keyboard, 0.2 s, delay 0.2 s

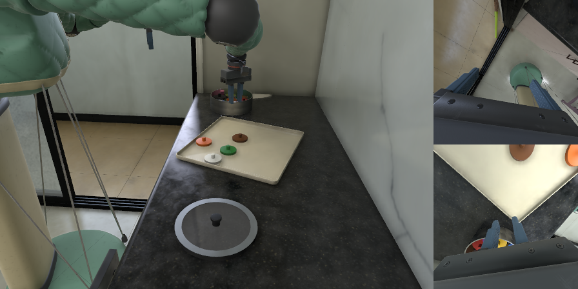R 74 417 1143, 0 100 0, -86 0 -51, 27. L -308 272 1487, 0 100 0, 24 0 -97, 110. Base. Camera 515, 0 47 88, 100 0 0

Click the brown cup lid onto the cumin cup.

R> d3 f9 s47
